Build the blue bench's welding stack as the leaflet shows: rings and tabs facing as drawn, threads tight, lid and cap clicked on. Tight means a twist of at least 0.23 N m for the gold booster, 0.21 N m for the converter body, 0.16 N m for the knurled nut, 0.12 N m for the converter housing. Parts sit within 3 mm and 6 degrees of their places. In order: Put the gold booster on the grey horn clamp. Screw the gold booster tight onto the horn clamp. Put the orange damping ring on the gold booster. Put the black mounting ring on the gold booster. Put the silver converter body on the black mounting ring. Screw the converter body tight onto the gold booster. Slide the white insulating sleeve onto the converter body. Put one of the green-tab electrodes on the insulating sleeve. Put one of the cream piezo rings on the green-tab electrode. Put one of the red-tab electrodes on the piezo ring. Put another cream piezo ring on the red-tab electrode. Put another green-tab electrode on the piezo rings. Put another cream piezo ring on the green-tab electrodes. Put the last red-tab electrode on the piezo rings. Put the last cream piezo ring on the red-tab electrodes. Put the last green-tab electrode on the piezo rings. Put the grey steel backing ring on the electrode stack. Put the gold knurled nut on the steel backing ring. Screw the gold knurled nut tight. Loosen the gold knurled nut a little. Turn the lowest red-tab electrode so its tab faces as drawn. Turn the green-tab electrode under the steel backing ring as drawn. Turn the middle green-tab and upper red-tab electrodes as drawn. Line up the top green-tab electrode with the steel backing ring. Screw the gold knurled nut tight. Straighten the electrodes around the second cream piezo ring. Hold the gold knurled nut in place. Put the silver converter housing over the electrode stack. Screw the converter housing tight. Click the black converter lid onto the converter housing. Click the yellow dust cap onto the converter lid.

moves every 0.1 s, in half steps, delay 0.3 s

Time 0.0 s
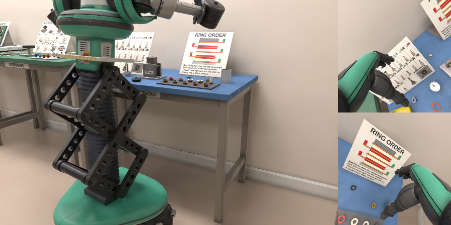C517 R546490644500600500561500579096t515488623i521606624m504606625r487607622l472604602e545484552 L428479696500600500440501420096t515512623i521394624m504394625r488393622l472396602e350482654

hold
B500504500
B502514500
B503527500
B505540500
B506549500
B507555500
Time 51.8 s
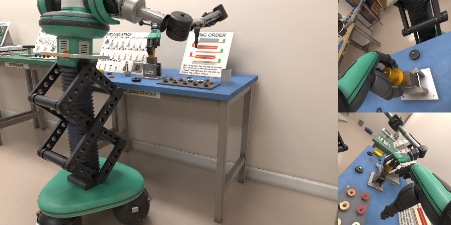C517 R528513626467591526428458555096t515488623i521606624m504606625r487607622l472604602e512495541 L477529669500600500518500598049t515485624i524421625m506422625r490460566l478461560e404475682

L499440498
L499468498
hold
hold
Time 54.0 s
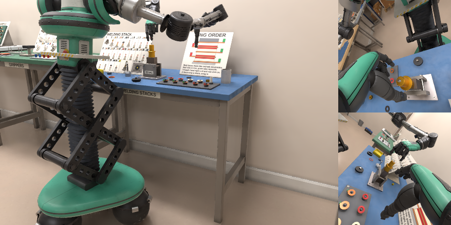C517 R528513626467591526428458555096t515488623i521606624m504606625r487607622l472604602e512495541 L472514669500600501512499599047t515497624i515412623m506456574r490460566l478461560e397469687

L395572514498436508500t499501499i499499499r499500500e348526532
L395574514497430506500t500499495i500501496e345522515
L396574516495428507500t500492496i501509495m500500498r500500499l500500499e347518498
L396576516494430506500t499502499i500499499m500501500r501500500l501500500e354514482
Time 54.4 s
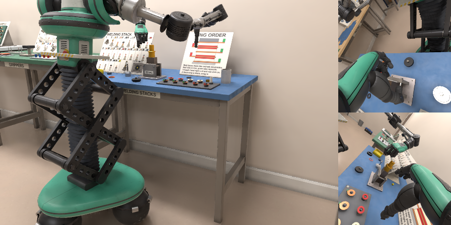C517 R528513626467591526428458555096t515488623i521606624m504606625r487607622l472604602e512496541 L451528673495600500473499596031t516485614i515420615m506456574r490460566l478461560e368474697

L399578516494434506500t500501500i500499500m500500501
L402580514496438505500t500495499i501506497m500500499r500499499l500500499
L413580513496448505500t501500496i501500497m500499500r499500500l499500500
L424578511497458502500t500496499i500503499m500500499r500500499l500500499
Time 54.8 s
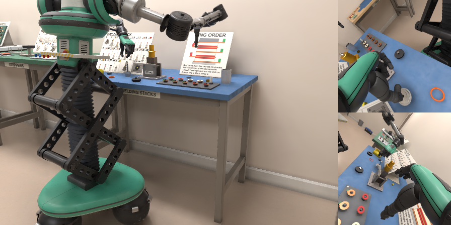C517 R528513626467591526428458555096t515488623i521606624m504606625r487607622l472604602e512495541 L433542675493600494434500576029t515484611i516423611m506457574r490460566l479461559e345477696

L448564509498472501500t500504498i499495499m500500501r500500501l501500501
L471546505498486501500
L489526501
Li500499500
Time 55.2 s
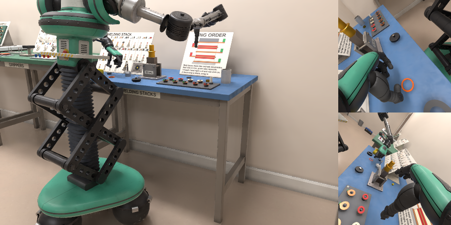C517 R528513626467591526428458555096t515488623i521606624m504606625r487607622l472604602e512495541 L415558678494599489412500548025t516481608i516425608m506456573r490460565l478461559e324479689

hold
hold
L500508500t500499500i500501500
L500520500m500500499r500500499l500500499
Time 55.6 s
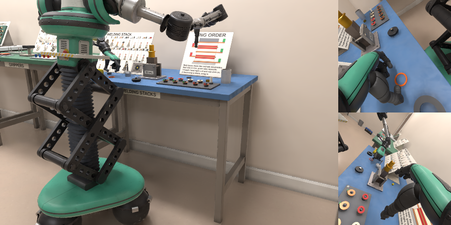C517 R528513626467591526428458555096t515488623i521606624m504606625r487607622l472604602e512495541 L413563678494599488411500545030t516485607i516422607m506456574r490460566l479461560e321480687

L500534500t500498499i500502500m501500500r499500500l500500499
L500540500t500499500i500501500r500500499
L500536500t500499500m500500501r500500501l500500501
L500522500502500499500t500497500i500503500
L500510500t501495499i501505500
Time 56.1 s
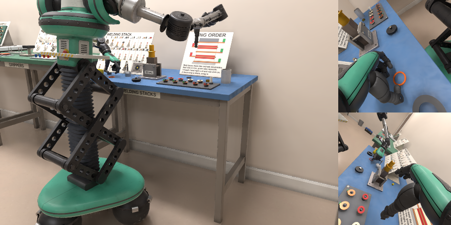C517 R528513626467591526428458555096t515488623i521606624m504606625r487607622l472604602e512495541 L413568678494599488411500545028t516483607i516423607m507456574r490460566l479461559e323482688

Lt501495500
Li500505500
Li500505500
Lt499501500i499500500m500500499r500500499l500500499
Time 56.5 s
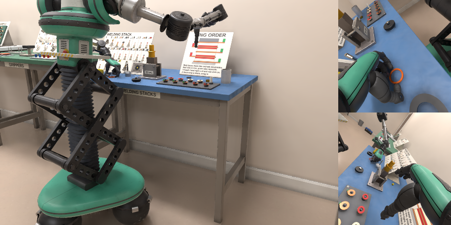C517 R528513626467591526428458555096t515488623i521606624m504606625r487607622l472604602e512495541 L413572679494599489411500545024t517480606i517427607m506456575r490460566l479461560e324483688

Li500499500
Li500499500m500500498r500500498
Lt500500501l501500499
hold
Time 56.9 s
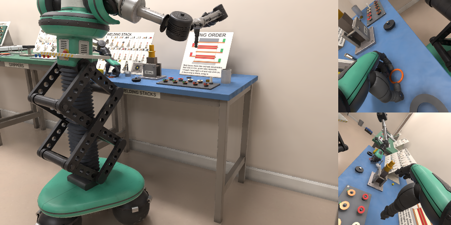C517 R528513626467591526428458555096t515488623i521606624m504606625r487607622l472604602e512495541 L413572679494599489411500545022t517480606i517430607m506456574r490460566l478461560e324483688

hold
hold
hold
hold
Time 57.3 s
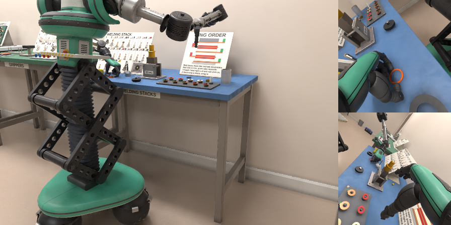C517 R528513626467591526428458555096t515488623i521606624m504606625r487607622l472604602e512495541 L413572679494599489411500545022t517480606i517429607m506456572r490460564l479461559e324483688

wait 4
L500494500
L500480500e497486502
L503450501500498500500i500501500
L509420499500494500500t500499500
L528394496500482500500
L546382492498470501500i500501500
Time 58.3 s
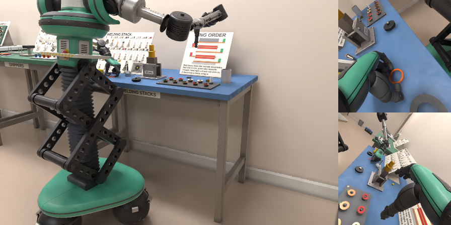C517 R528513626467591526428458555096t515488623i521606624m504606625r487607622l472604602e512496541 L413569679494599489411500545022t517480607i517429607m506456572r490460564l479461559e323481688

L564384491498458501500t500497500i500502501m500500502r500500502l500500501
L579394489498452501500t500495500i500505501
L592402487500446500500t500495500r500500501e551474528
L600410486500442500500i501506500
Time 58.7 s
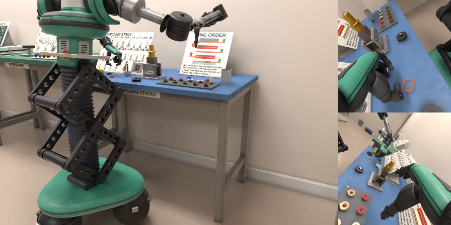C517 R528513626467591526428458555096t515488623i521606624m504606625r487607622l472604602e512496541 L420547678496599487405500531020t517479607i517430607m506456573r490460565l479461559e321475687

L600420486500444500500t501497500i501506500
L566452490499464498500i501506500
Lt500497500i500506500
Lt500496499i501506499
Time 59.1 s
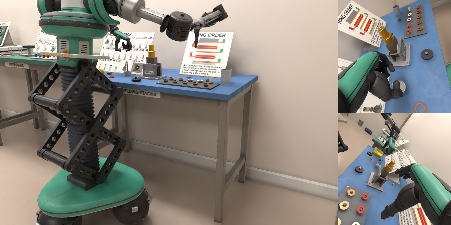C517 R528513626467591526428458555096t515488623i521606624m504606625r487607622l472604602e512495541 L439528675501599487400500493012t517473607i518436608m506456574r490460566l479461559e334470694

Lt500496499i501506499
L500498500t500496500i501506500
Lt500496500i500504500
Lt500496500
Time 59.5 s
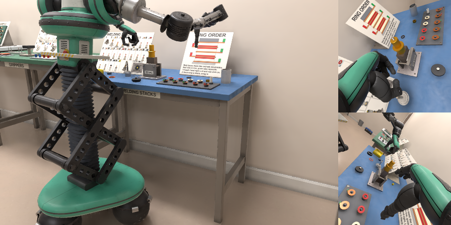C517 R528513626467591526428458555096t515488623i521606624m504606625r487607622l472604602e512496541 L445524674503599487402500482004t518469606i519444608m506456574r490460566l479461559e337470695

L491508501t500503500i499489500
L476522502500498500500t499510500i498483499
L453544506500492500500t499515500i498480499
L427570509500488500500t498514502i498483500
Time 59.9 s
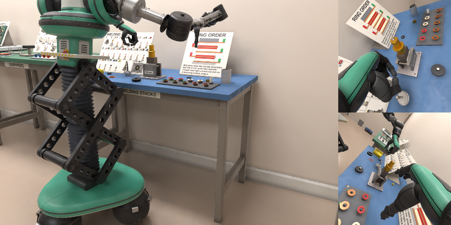C517 R528513626467591526428458555096t515488623i521606624m504606625r487607622l472604602e512496541 L445523674503599487402501482000t518464606i519448608m506456574r490460566l479461559e336470695

L410590512500482500500t498510501
L404600513500480500500i499495500
L407602511500480500500
L416602511500482500500t501501500
